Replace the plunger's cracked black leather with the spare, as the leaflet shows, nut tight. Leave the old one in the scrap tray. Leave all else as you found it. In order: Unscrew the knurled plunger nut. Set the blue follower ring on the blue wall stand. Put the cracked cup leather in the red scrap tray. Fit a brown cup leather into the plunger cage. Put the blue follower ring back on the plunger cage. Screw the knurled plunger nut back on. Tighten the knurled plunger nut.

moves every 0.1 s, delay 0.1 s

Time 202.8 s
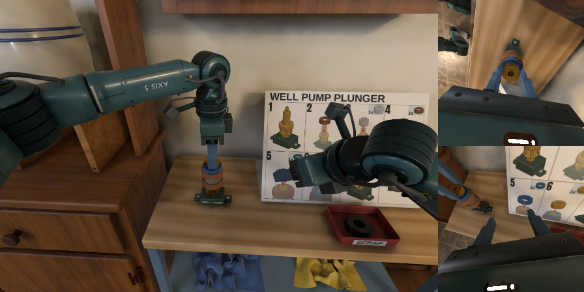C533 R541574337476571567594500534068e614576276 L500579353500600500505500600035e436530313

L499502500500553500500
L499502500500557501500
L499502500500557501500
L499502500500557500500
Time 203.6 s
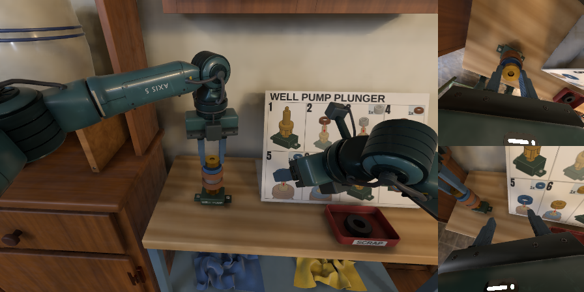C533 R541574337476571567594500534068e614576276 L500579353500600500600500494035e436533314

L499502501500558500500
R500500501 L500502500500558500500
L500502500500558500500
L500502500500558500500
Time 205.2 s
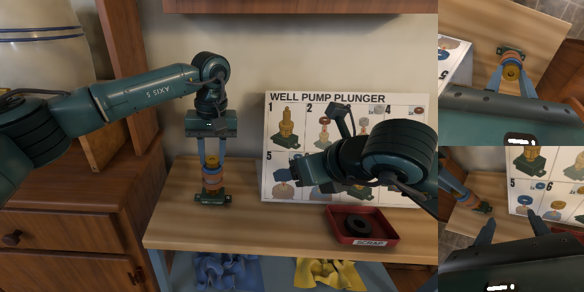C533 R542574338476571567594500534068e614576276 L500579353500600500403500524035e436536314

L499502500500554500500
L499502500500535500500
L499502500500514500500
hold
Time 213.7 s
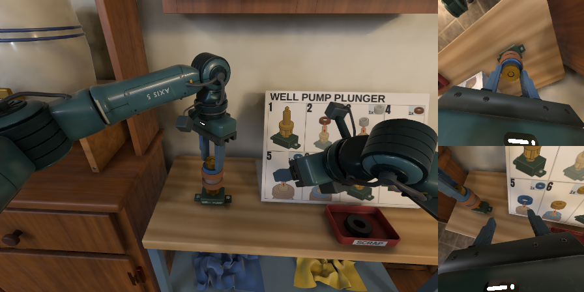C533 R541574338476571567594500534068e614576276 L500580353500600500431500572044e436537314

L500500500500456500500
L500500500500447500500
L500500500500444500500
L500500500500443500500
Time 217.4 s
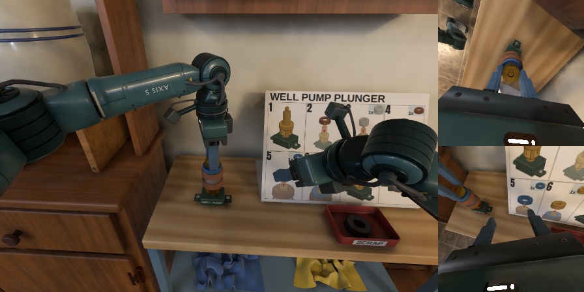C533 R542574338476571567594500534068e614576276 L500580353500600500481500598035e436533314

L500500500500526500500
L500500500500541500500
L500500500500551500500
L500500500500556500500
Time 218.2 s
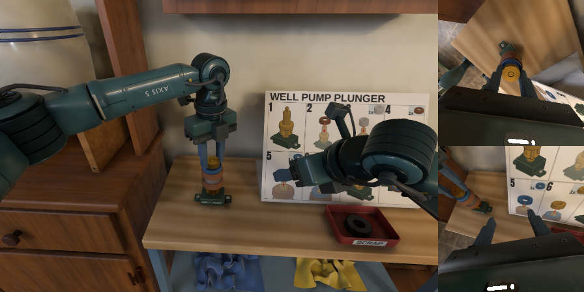C533 R541574338476571566594500534068e614576276 L500580353500600500588500548035e436534314

L500500499500558501500
L500500499500557501500
L500500499500557501500
L499500499500558501500
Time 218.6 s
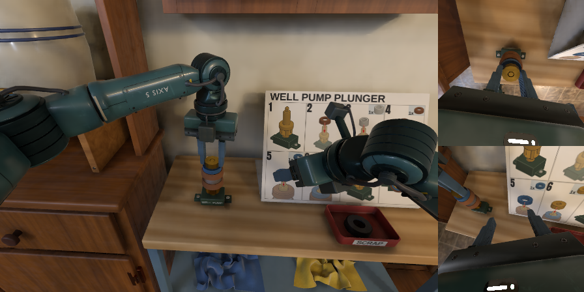C533 R541574338476571566594500534068e614576276 L500580353501600500590500457035e436535314

L499500499500558501500
L499500499500558501500
L499500499500558501500
L499500500500558501500
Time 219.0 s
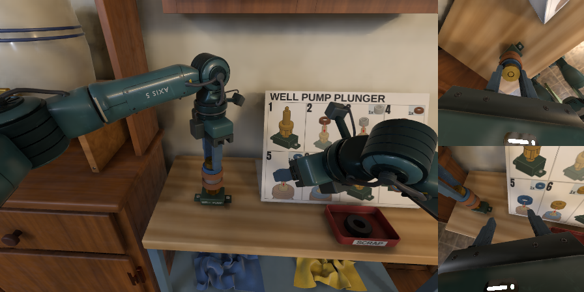C533 R541574338476571566594500534068e614576276 L500580353501600500528499404035e436536314

L499500500500557501500
L499500500501557501500
L499500500501558501500
L499500500501558501500
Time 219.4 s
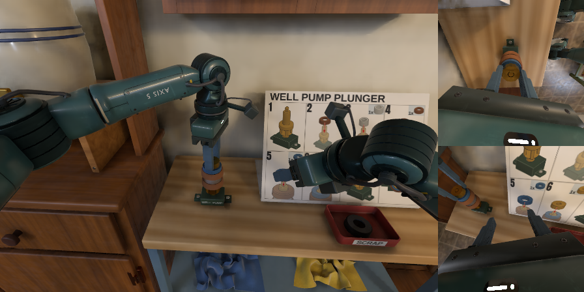C533 R541574338476571566594500534068e614576276 L500580353500600500448500415035e436536314

L499500500500557500500
L499500500500557500500
L499500500500558500500
L499500501500558500500
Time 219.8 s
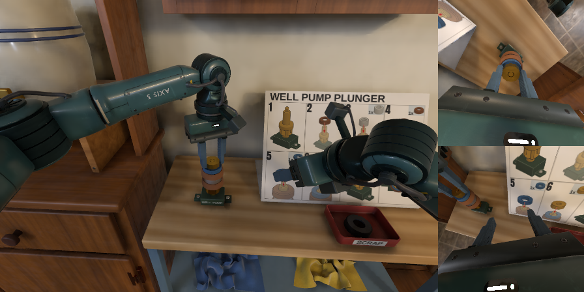C533 R541574338476571566594500534068e614576276 L500580353500600500402500482035e436537314

L499500501500558500500
L499500501500557500500
L500500501500557500500
L500500500500545500500
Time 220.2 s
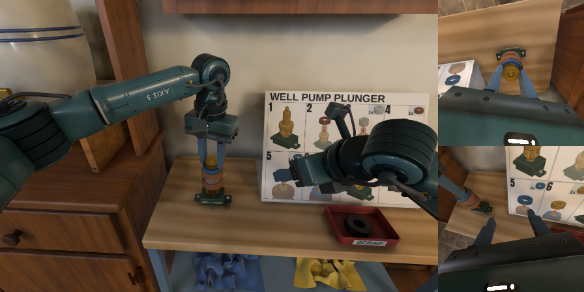C533 R541574338476571567594500534068e614576276 L500580353500600500421500561035e436537314

L500500500500523500500
hold
hold
L500500500500498500514
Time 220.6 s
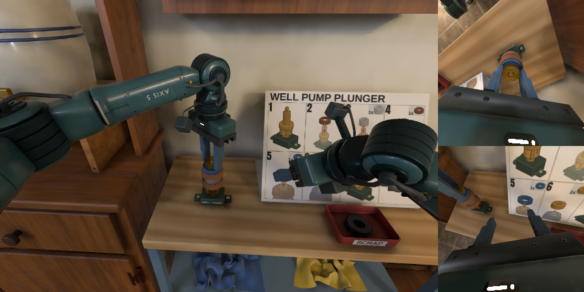C533 R541574338476571567594500534068e614576276 L500580353500600500434500575035e436537314

L500500500500493500511
L500500500500482500500
L500500500500471500500
L500500500500460500500
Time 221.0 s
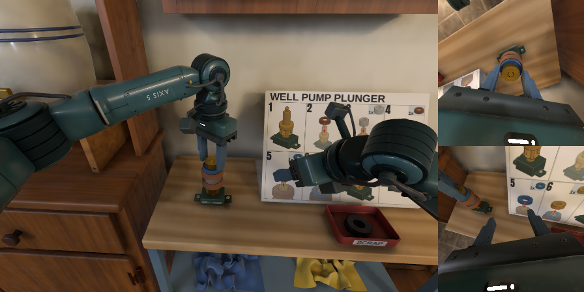C533 R542574338476571567594500534068e614576276 L500580353500600500422500563046e436537314

L500500500500452500500
L500500500500448500500
L500500500500447500500
L500500500500446500500
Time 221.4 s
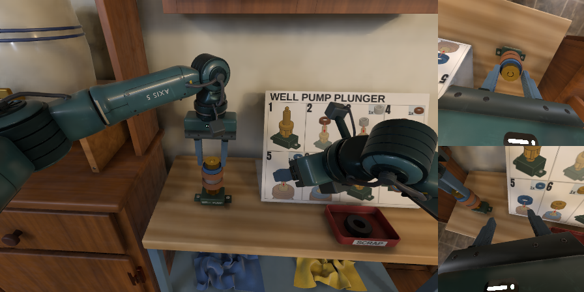C533 R542574338476571566594500534068e614576276 L499580353500600500400500498046e436537314

L500500500500447500500
L500500500500447500500
L500500500500447500500
L500500500501447500500
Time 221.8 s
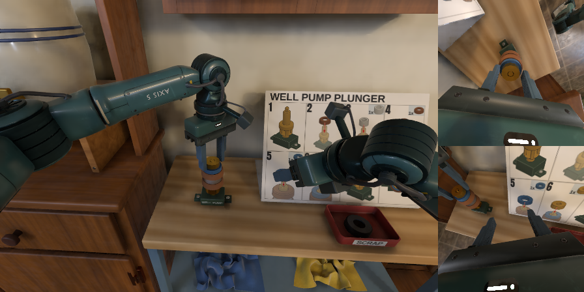C533 R542574338476571567594500534068e614576276 L499580353500600500430500429046e436537314

L500500500501447500500
L500500500500447500500
L500500500500450499500e500494500
L501500500500468500500
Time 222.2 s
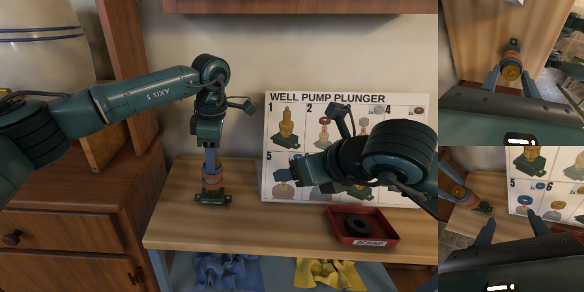C533 R542574338476571566594500534068e614576276 L500580353500600500508500400046e436536314

L500499500500487500500
L500500500500498500500
hold
L500500500500501500460
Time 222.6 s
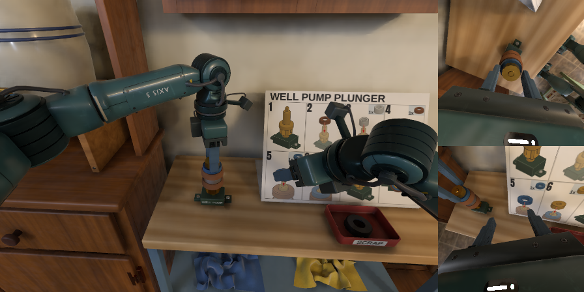C533 R541574338476571567594500534068e614575276 L500580353500600500519500402046e436535314

L500500500500500500460
L500500500500500500460
L500500500500500500465
L500500500500503500500
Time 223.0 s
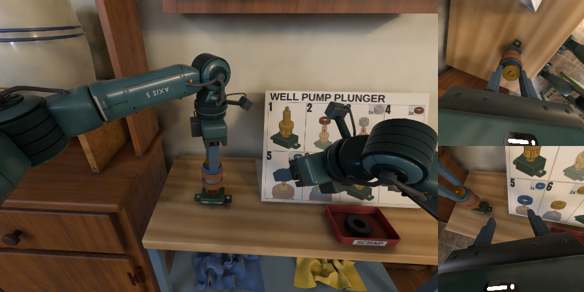C533 R541574338476571567594500534068e614575276 L500580353500600500519500402035e436535314

L500500500500515500500
L500500500500528500500
L500500500500539500500
L500500500500545500500
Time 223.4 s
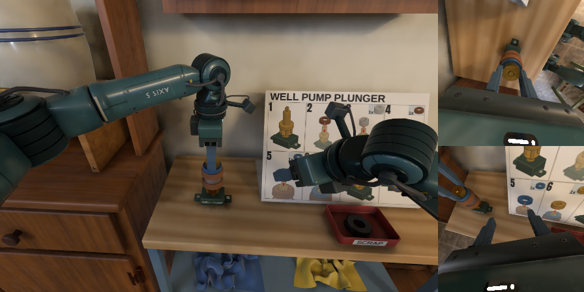C533 R541574338476571566594500534068e614575276 L500580353500600500492500400035e436535314

L500500500500547500500
L500500500500547500500
L500500500500547500500
L500500500500547500500
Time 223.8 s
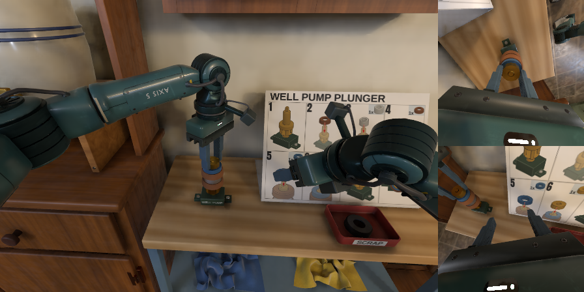C533 R542574338476571566594500534068e614575276 L500580353500600500425500434035e436536314

L500500499500541500500
L500500499500534500500
L500500499500528500500
L500500499500524500500
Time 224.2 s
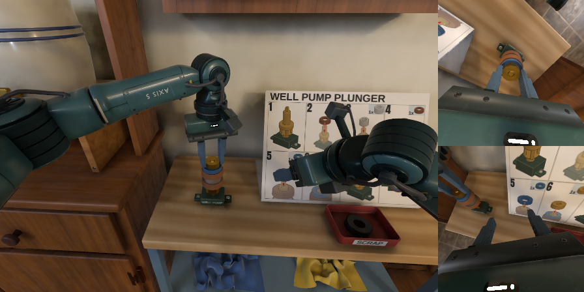C533 R541574338476571566594500534068e614575276 L500580353500600500402500480035e436536314

L500500499500520500500
L500500499500516500500
L500500499500511501500
L499500499500508501500
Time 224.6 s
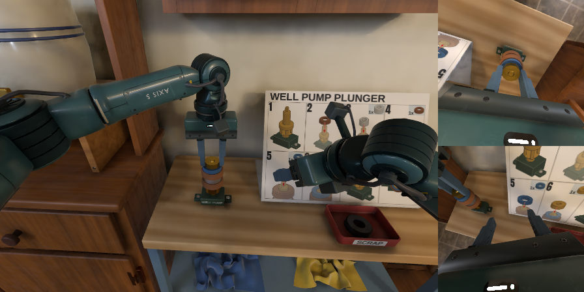C533 R541574338476571566594500534068e614575276 L500580353500600500400500501035e436536314

L499500499500505500500
hold
hold
L500500500500500500500
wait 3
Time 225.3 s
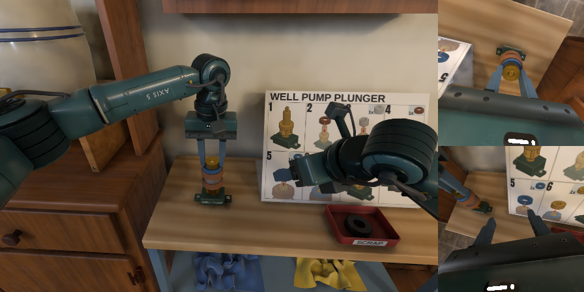C533 R542574338476571567594500534068e614575276 L500580353500600500400500506035e436536314

L500500500500500500525
hold
L499499499500501500500
hold
L500500500
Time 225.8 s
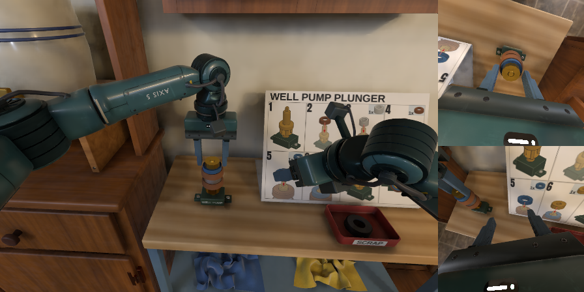C533 R542574338476571566594500534068e614575276 L500580353500600500400500507059e436536314

hold
L500499500
L500496500
L500491500
L500485500
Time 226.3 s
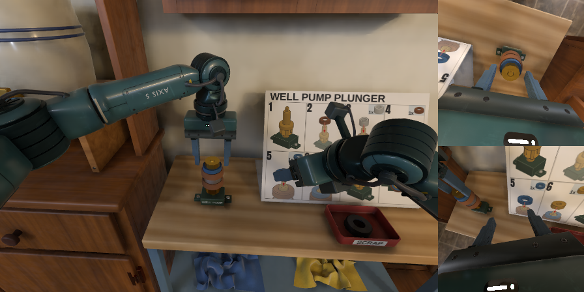C533 R541574338476571566594500534068e614575276 L500579353500600500400500507060e436536314

L496480498502500499500
L487478494507500497500
L476480489511500495500
L467485483514500494500
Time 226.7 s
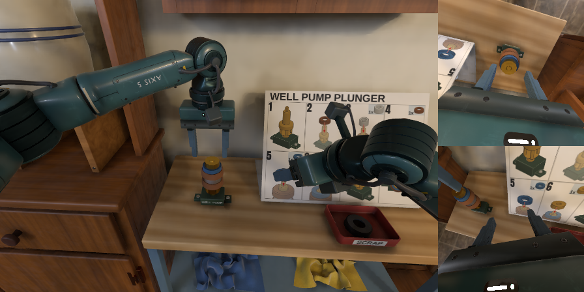C533 R541574338476571566594500534068e614575276 L496571351503600507400503507060e427532312

L461489480515500493500
L459491479516500493500
L459492479515500493500
L461493479514500494500
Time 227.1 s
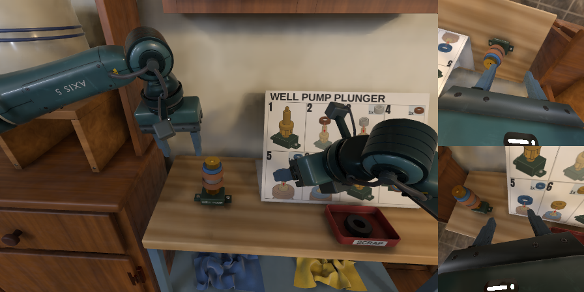C533 R541574338475571566594500534068e614576276 L480566343513595529401511509060e401534300

L466495482512500494500
L476500488509500496500
L486504493506500498500
L495503497
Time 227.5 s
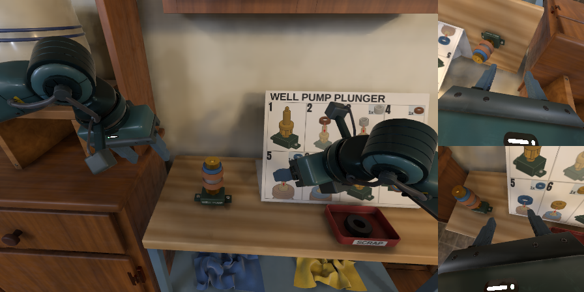C533 R541574338476571567594500534068e614576276 L468565337520588543402517511060e388537289

hold
hold
hold
hold
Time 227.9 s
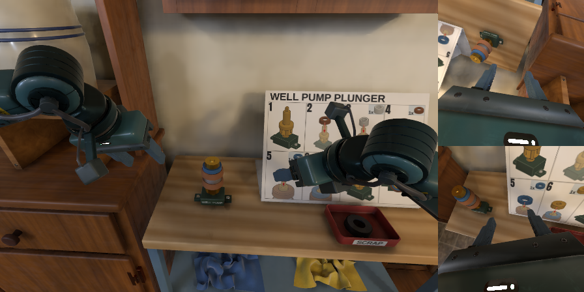C533 R542574338476571566594500534068e614575276 L467565336521587545402517511060e387538287

hold
hold
hold
hold
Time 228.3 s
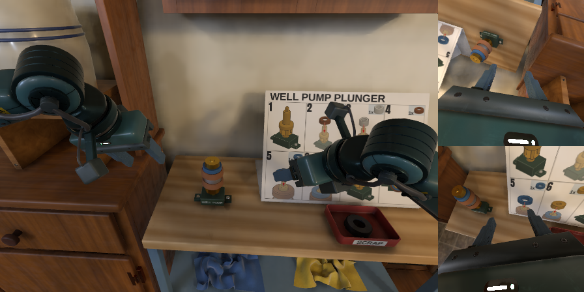C533 R541574338476571567594500534068e614575276 L467565336520587545402517511060e387538288

hold
hold
hold
hold
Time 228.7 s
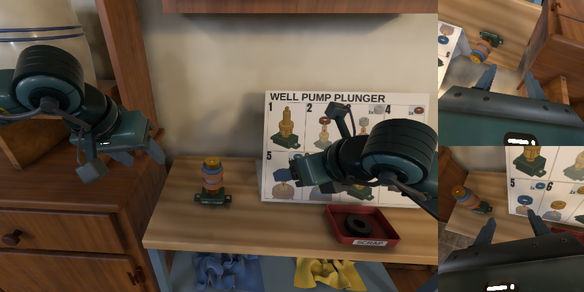C533 R541574338476571567594500534068e614575276 L467565336520587545402517511060e387538288

done
